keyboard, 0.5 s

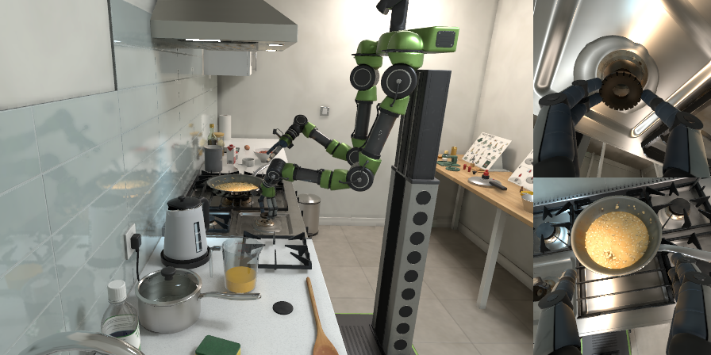R 28 451 1882, -66 75 4, 7 0 100, 126, tips 0 -75 146, 12 74 147, -12 74 147. L 19 639 1566, 0 100 0, -51 1 86, 53, tips 0 35 145, 12 -35 146, -12 -35 146. Base. Camera 685, 1 29 96, 100 -3 0

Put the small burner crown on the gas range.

L> a2 f16 s1 x15
